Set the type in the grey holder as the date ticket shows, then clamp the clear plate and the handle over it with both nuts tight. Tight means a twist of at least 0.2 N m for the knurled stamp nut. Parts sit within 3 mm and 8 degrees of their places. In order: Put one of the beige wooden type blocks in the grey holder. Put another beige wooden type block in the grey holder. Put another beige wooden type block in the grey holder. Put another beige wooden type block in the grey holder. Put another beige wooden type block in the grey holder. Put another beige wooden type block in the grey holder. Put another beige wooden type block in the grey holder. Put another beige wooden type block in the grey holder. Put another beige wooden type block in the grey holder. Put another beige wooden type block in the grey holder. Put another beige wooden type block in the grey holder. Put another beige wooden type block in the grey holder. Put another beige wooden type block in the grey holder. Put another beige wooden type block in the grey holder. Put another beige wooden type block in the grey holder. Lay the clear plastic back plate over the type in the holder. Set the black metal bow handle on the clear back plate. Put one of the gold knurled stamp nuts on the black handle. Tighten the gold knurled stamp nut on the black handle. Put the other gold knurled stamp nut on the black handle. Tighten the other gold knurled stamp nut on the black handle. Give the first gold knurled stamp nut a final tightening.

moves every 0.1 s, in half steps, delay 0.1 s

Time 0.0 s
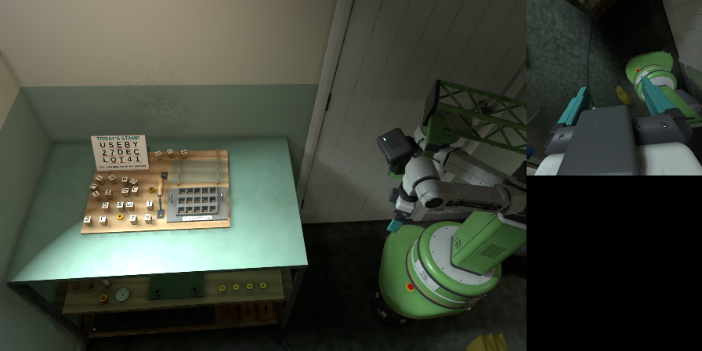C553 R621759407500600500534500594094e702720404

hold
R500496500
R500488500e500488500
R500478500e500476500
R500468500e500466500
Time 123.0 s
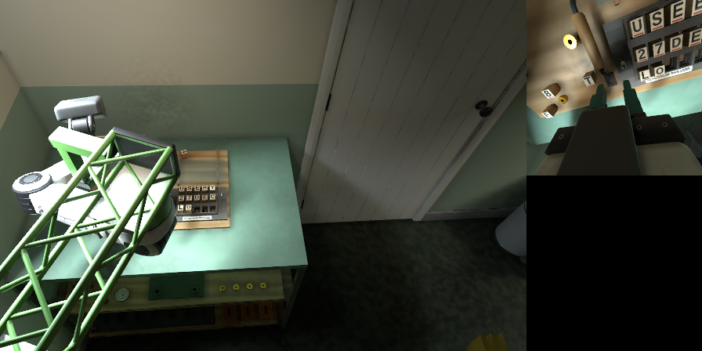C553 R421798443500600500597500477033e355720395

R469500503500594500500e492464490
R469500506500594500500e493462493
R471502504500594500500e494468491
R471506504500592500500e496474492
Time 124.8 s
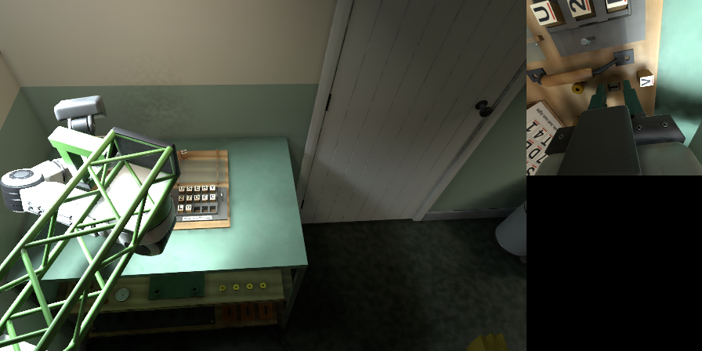C553 R409807444500600500507500400033e353715392

R498518499
hold
hold
R500498500500500500467
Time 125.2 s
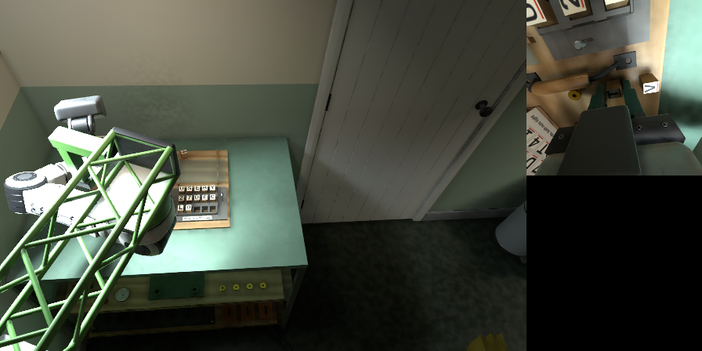C553 R409811444500600501507501400033e354718393

hold
hold
hold
hold
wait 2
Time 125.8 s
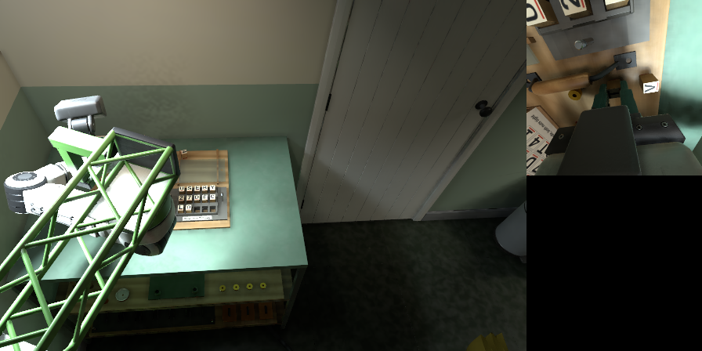C553 R409811444500600501507501400023e354718393

hold
R500486500
R500470500
R503450499
R508436498e496476492
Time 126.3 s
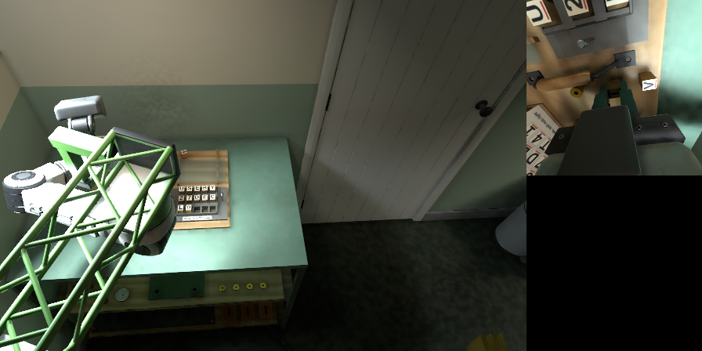C553 R409806444500600501507501400023e353714392

R524432500e500490500
R540440498e507502514
R565456496e515528532
R588474494e529540558
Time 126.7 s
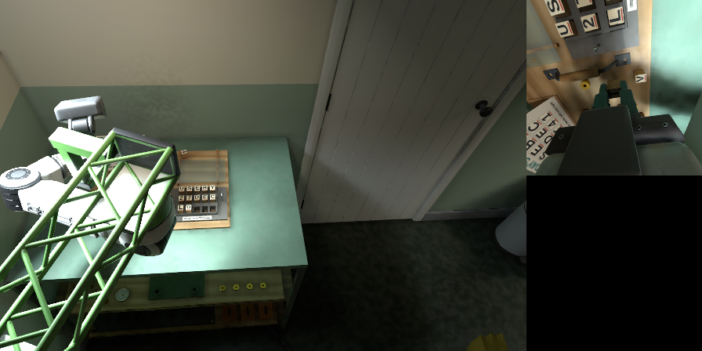C553 R415793444500600501507501400023e354715394

R605494494e542562574
R611506493500498500500e555566583
R609514492e558548585
R600518495e563536581
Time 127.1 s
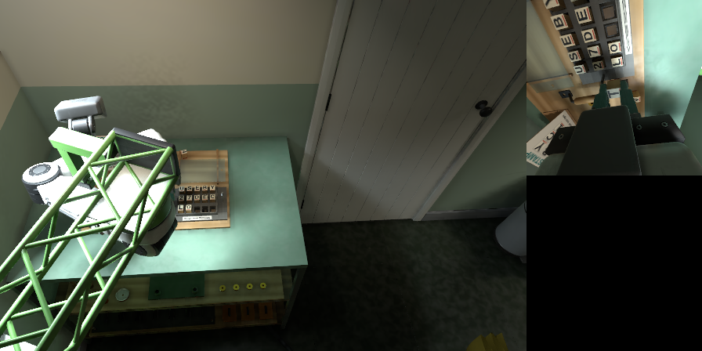C553 R438792443500600500508501400023e364726411

R580522496e554530563
R558524496
R531522497
R513520499
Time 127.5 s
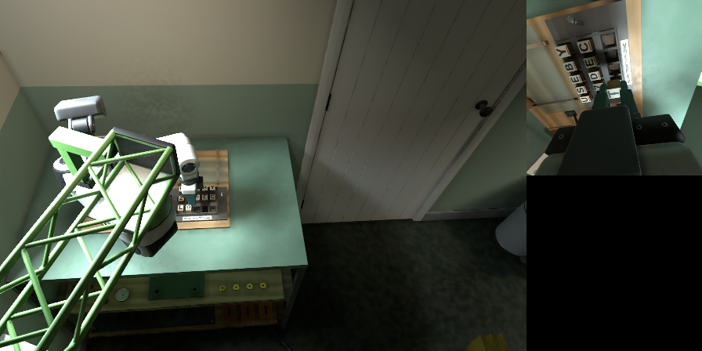C553 R453797442500600500508500400023e374732422

R503512499
hold
hold
hold
hold
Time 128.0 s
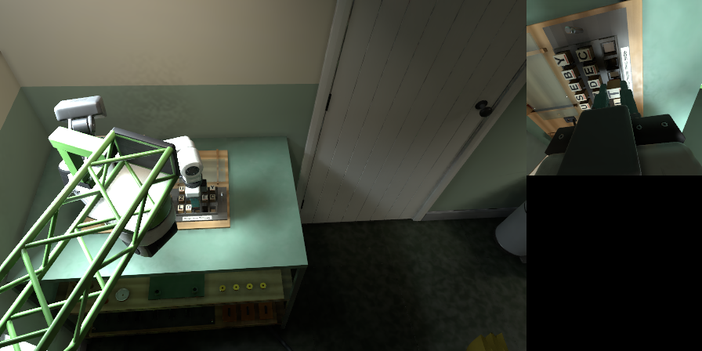C553 R454799442500600501508501400023e374733421

R500510500
R500524500
R499532502
R499534502
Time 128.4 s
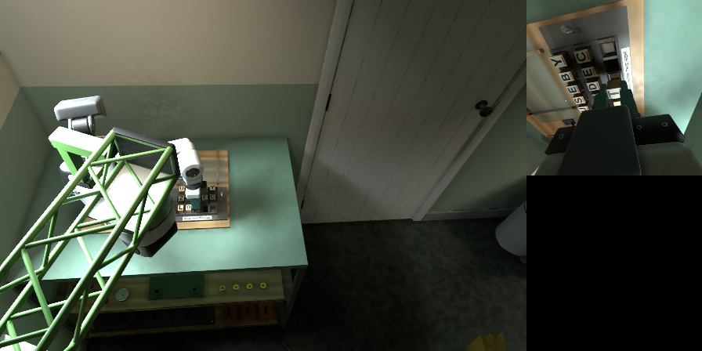C553 R454803442500600500508500400023e374735421

R498530499
R498522499500502500500
R500518500
R500516500499500502510
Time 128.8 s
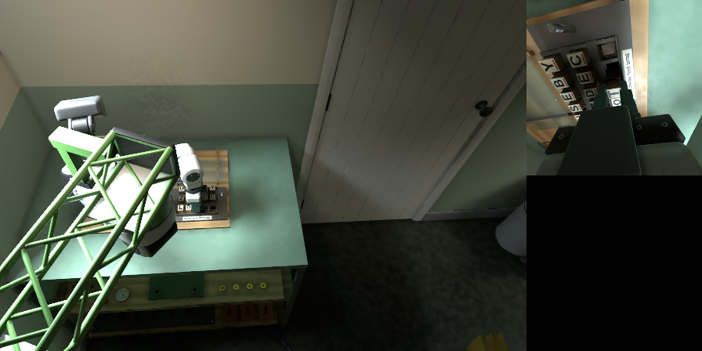C553 R454809442500600500507500400023e375738420

R499512502
R499504502500500500500
hold
hold
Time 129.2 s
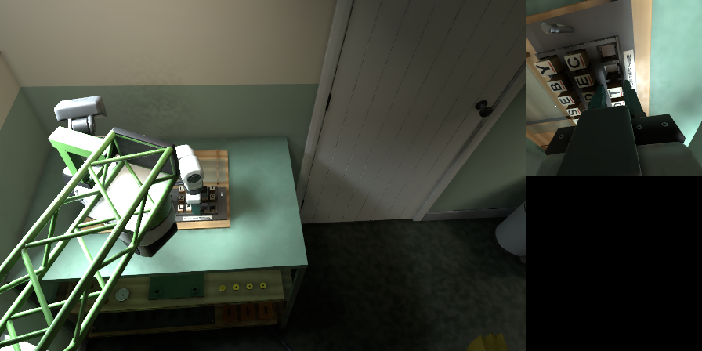C553 R454810442500600500508500400033e375739420

hold
hold
R501488498
R500474500
R498464506
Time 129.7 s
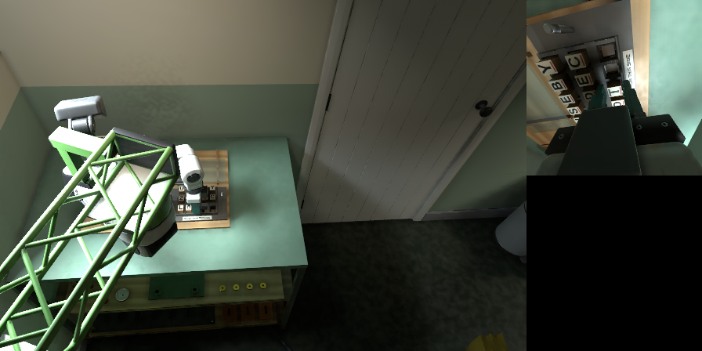C553 R454809442500600500507500400033e375738420

R494460515500504500500
R487462537500514500500
R481470560500528500500
R475478584500544500500
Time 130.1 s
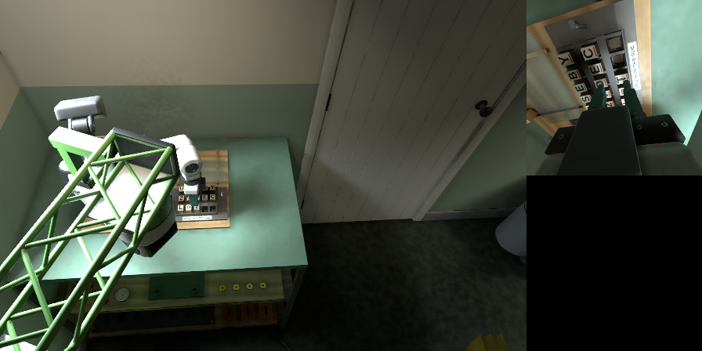C553 R451800450500600500497500400033e374731422

R470486598500556500500
R467490606500562500500
R468494609500564500500e518472527
R468496609501564498500e523478527
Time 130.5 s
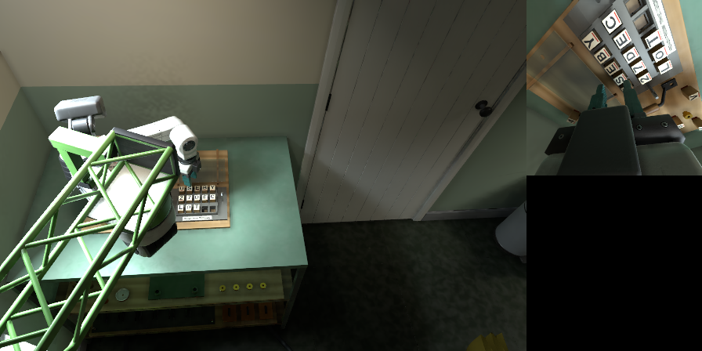C553 R445798472500600499455499411033e377725427

R468496609501564498500e528480531
R468496609502564501500e534488532
R466498607502564501500e540496534
R469502600503556499500e543502534
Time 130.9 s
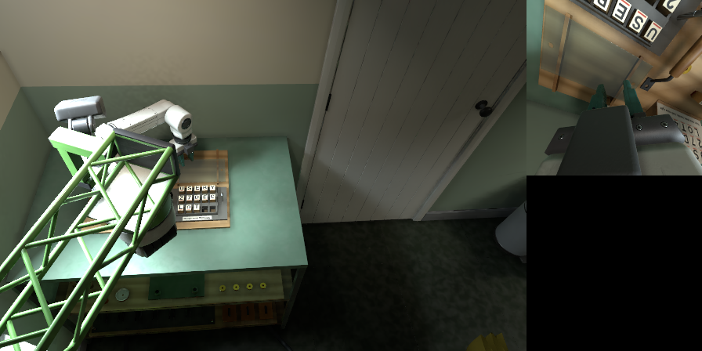C553 R438797495500600499419499441033e384722434

R472508587501546498500e543508529
R480518566502532501500e539510524
R487526544502516501500
R494528523502506501500
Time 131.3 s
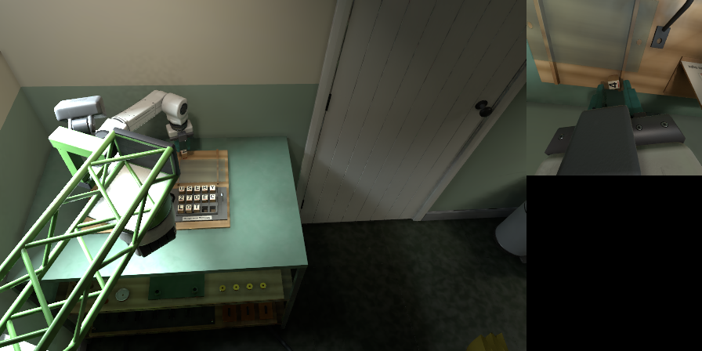C553 R433800509500600499407500462033e391723439

R497524508
R500514500
hold
hold
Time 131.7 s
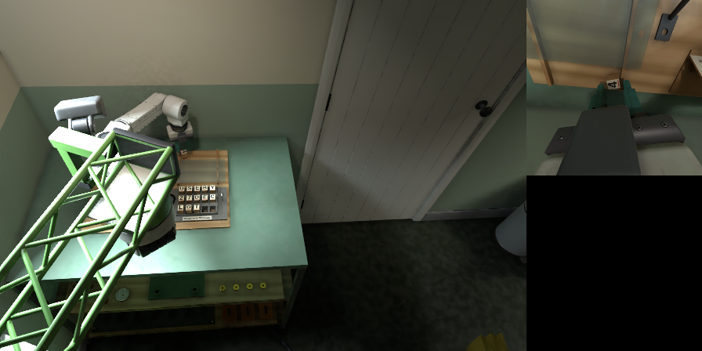C553 R433804511500600500407500463033e394726440

hold
hold
R501514498500502500500
R504526498
R504532498
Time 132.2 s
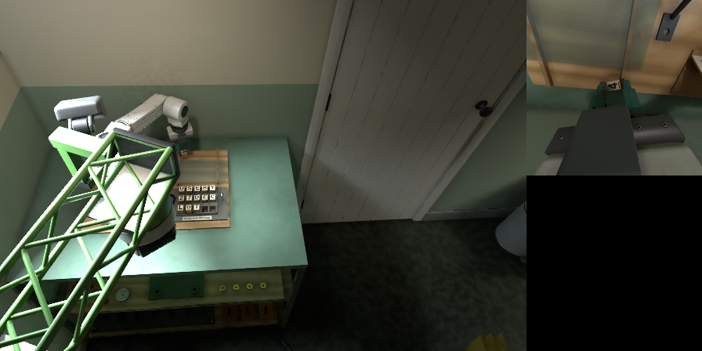C553 R433807510500600500407500464033e395728440

R501526498
R500516500
R500506500
hold
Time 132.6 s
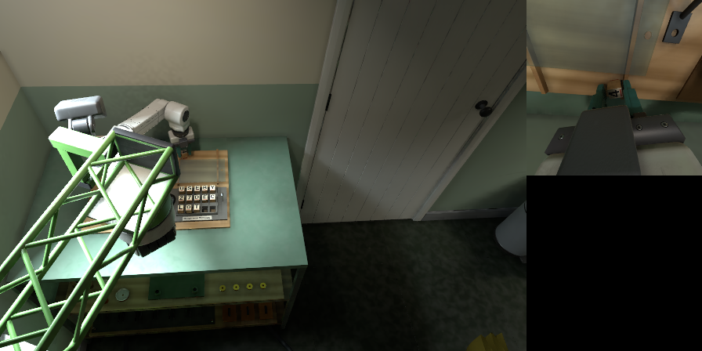C553 R433811510500600500407500464033e396730440

R498498499500500500467
hold
R500498500
hold
hold
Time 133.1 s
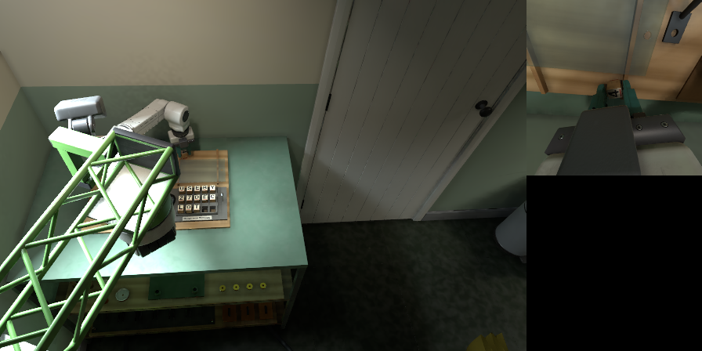C553 R433811510500600500407500464024e396730440

hold
hold
hold
R500486500
R500472500
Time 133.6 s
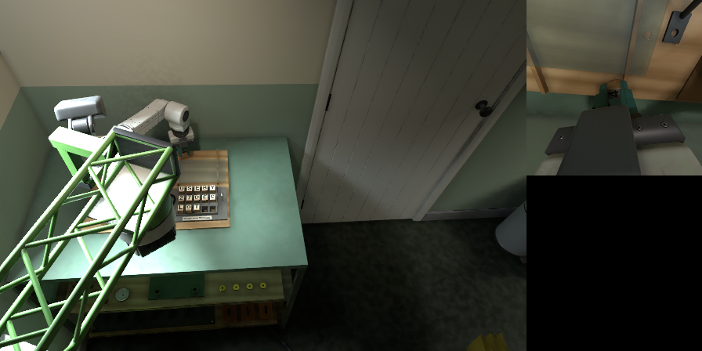C553 R433810510500600500407500464023e396730440

R501456496e485472497
R505450489500496500500e480468494
R513450470500488500500e472472488
R521458447498476499500e463476480
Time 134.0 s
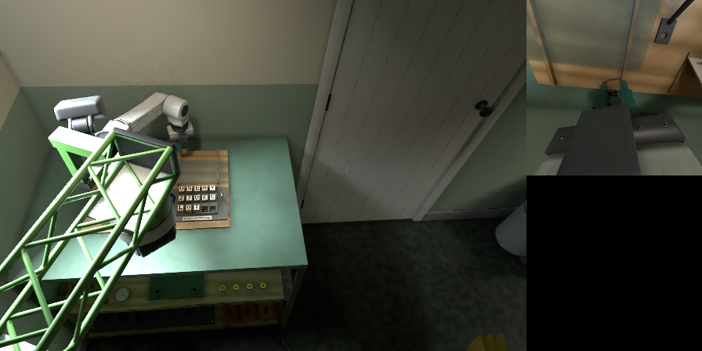C553 R434800508500600501408500460023e391724439

R530470424498458499500e457482474
R538480405498444499500e459490472
R543490394498438499500e465496474
R545494390498436499500
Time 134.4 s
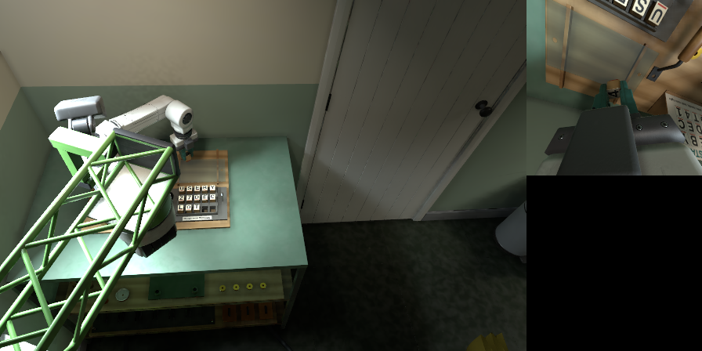C553 R442795489500600501429501430023e382721433

R546498389497434501500
R546498389497434501500
R545498390498434499500
R545498390500436500500
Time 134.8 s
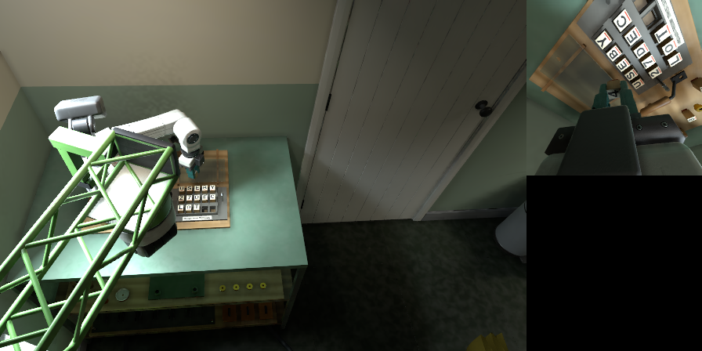C553 R451794466500600501470501405023e378724429

R543502397497442501500e502522497
R538504408497450501500e509522501
R530510426498466499500e509522501
R522514445500482500500e509522501
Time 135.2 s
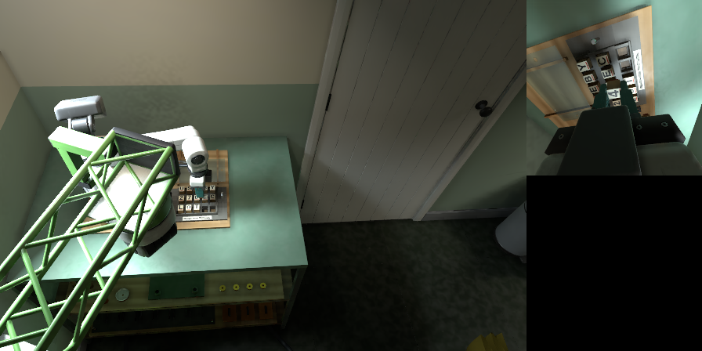C553 R459795446500600500505500400023e379728428

R513518470
R506518487
R501512498
R500504500
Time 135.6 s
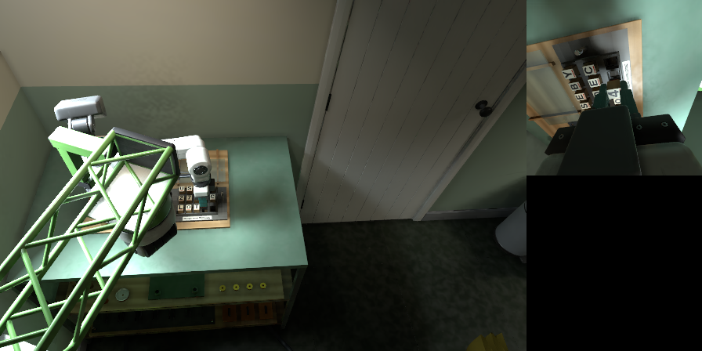C553 R461799442500600500508500400023e380732428

hold
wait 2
R500510500
R500524500
R500532500
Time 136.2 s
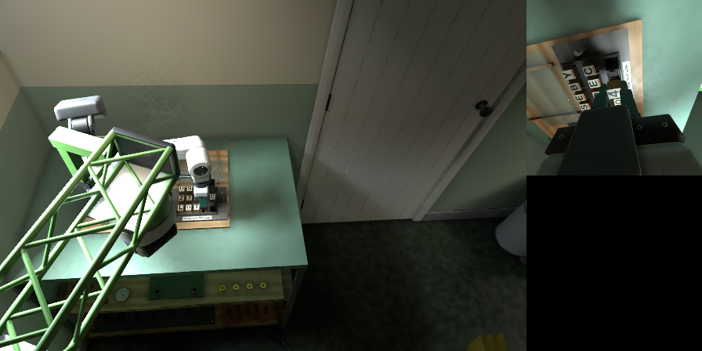C553 R461801442500600500508500400023e380733428

R503534499
R503530499
R500524500
R498520499
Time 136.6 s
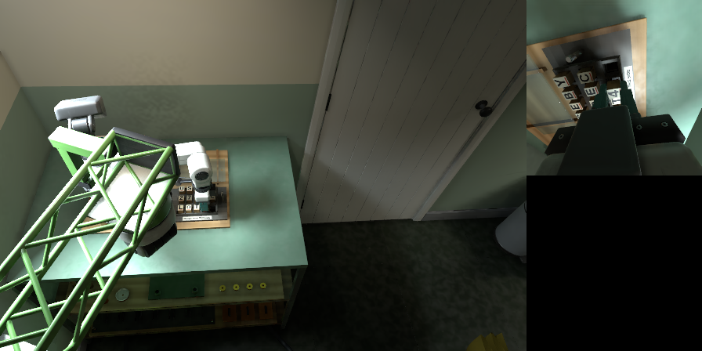C553 R462808442500600500508500400023e381737427

R500516500500500500510
R500510500
hold
hold
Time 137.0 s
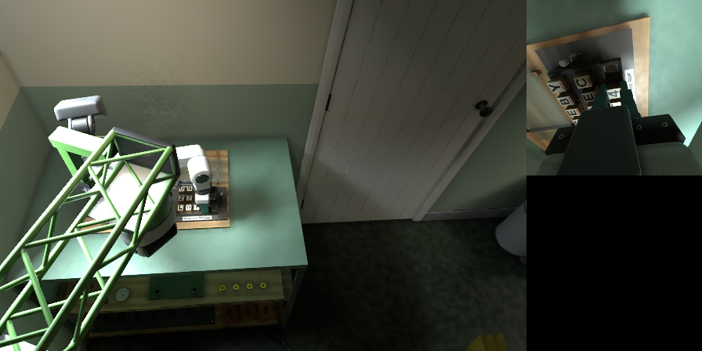C553 R462810442500600500508500400023e381738426

hold
hold
hold
hold
R500484500
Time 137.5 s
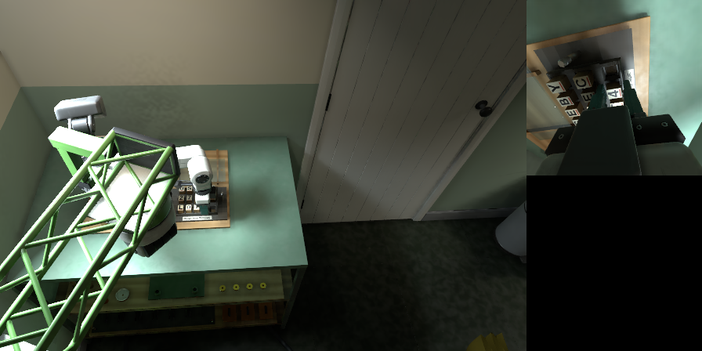C553 R462810442500600500508500400033e381738427

R497468501
R492448502
R482436502500498500500
R461438505500494500500
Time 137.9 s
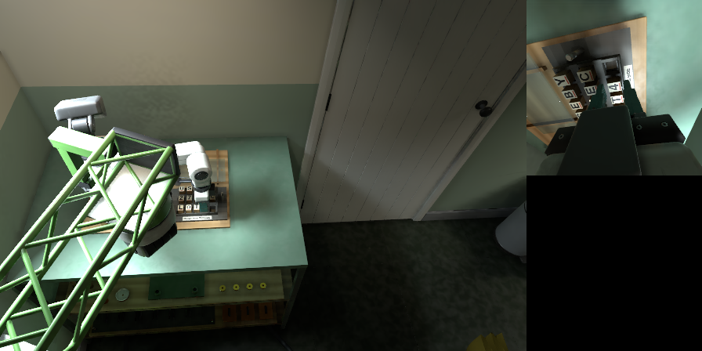C553 R461804442500600500508500400033e380735427

R435450507500490500500e451456462
R410468509500486500500
R391482511500482500500
R380494513500480500500
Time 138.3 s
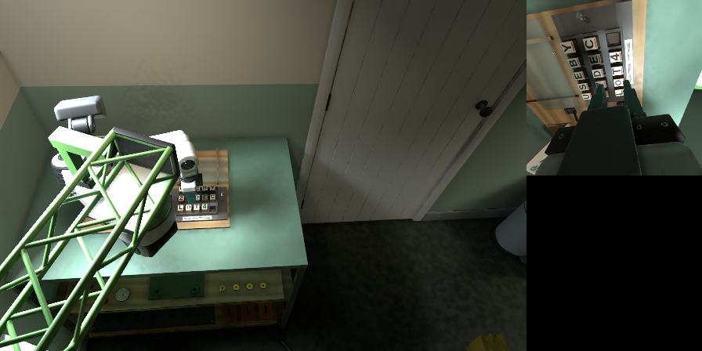C553 R445793444500600501516500401033e365725413

R377502514499478502500
R377506514499478502500e452482410
R377506514500480500500e460480413
R377506514500480500500
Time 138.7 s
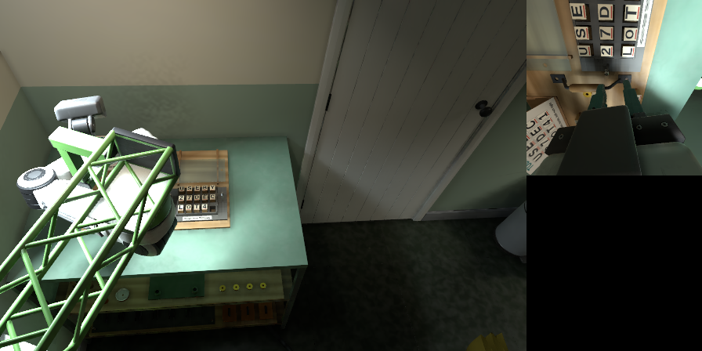C553 R419794447500600500532500405033e354721393

R378506512500480500500
R380506513500478500500
R379504515500478500500
R377506514499480502500e490492457
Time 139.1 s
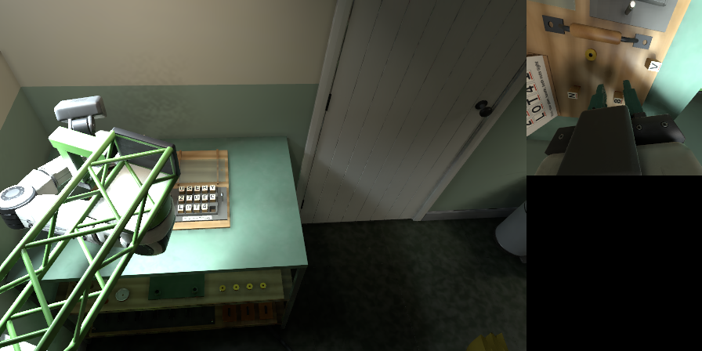C553 R392795450501600500546500411033e350721379

R378506512501480503500e494494467
R385510514502482501500e495496475
R395514513502486501500
R415520508500490500500
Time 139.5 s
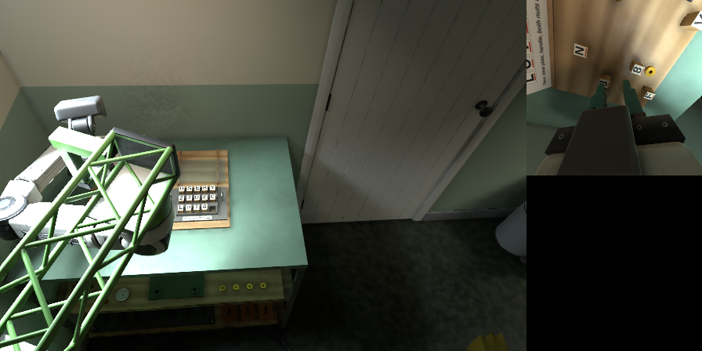C553 R367797453500600500558500418033e349720374

R441526506
R469530503
R489528502501500503500
R499516502
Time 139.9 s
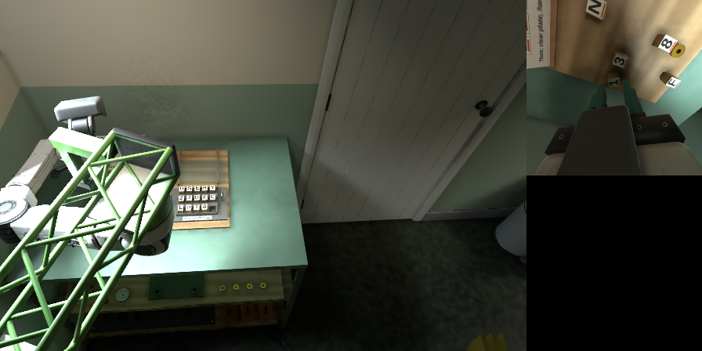C553 R356803454501600500560499420033e350724374

hold
hold
R501500498
hold
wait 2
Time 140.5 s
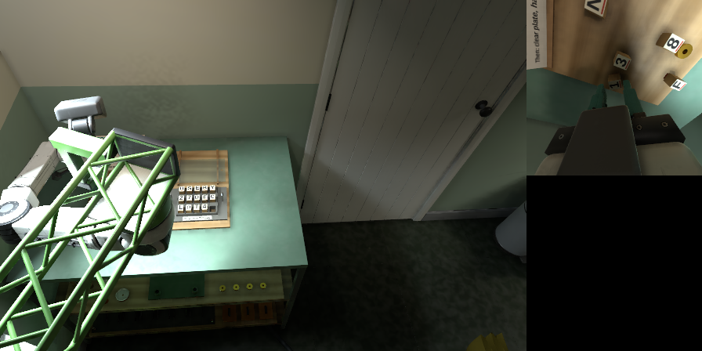C553 R356804454500600500560500420033e350725374

R501512498
R502526497
R501532498
R500528500
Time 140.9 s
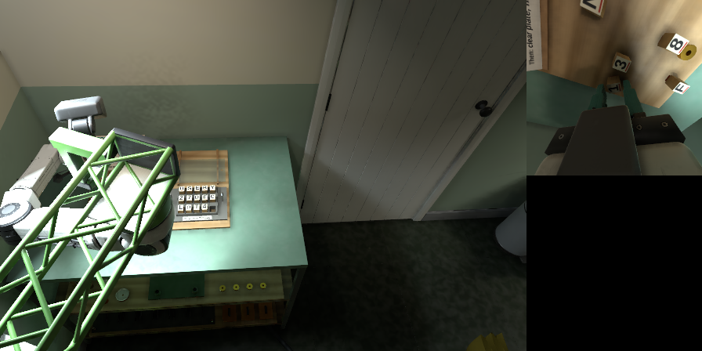C553 R356808453500600500560500420033e351727374

R500516500
hold
hold
R500498500500500500467
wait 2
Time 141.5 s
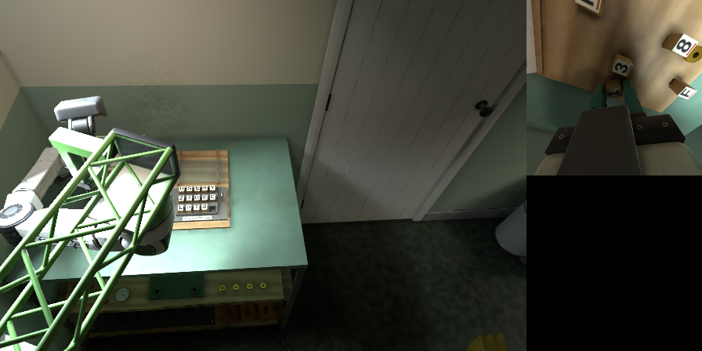C553 R356811454500600500560500420033e351729375

hold
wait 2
R501500498
hold
hold
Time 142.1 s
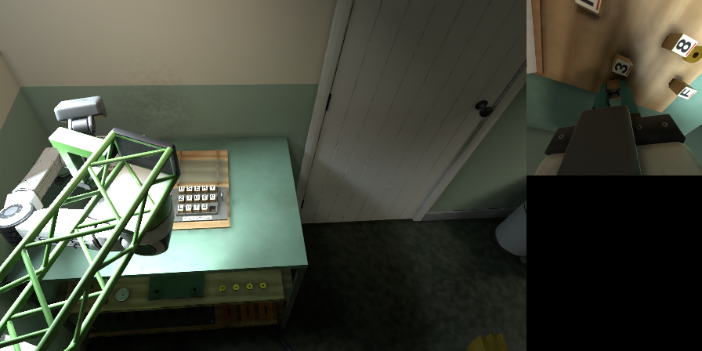C553 R356811453500600500560500420023e351729374

R500500500
hold
R500492500
R500480500e497482498
R502458501
R506438499
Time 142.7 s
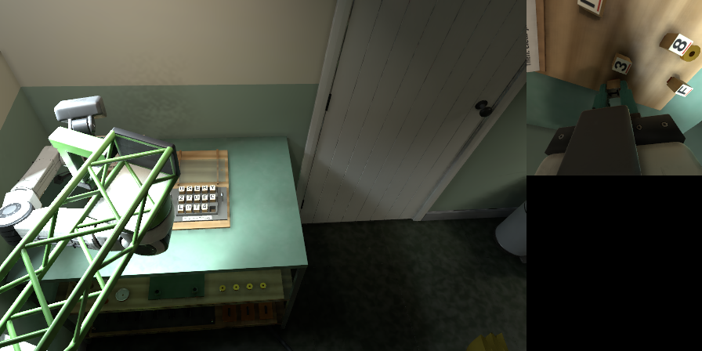C553 R356808453500600500560500420023e351727374

R518428498500504500500
R537426496500506500500
R564438495498508499500e494460501
R590456491498512499500e498472511
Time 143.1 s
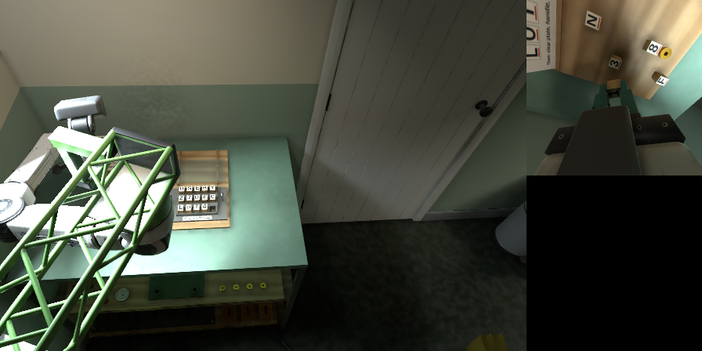C553 R364791453500600500557500418023e349717373

R610472490498516499500e501484520
R619486488501518498500e504496527
R620496487501520498500e508500539
R622498488498518499500
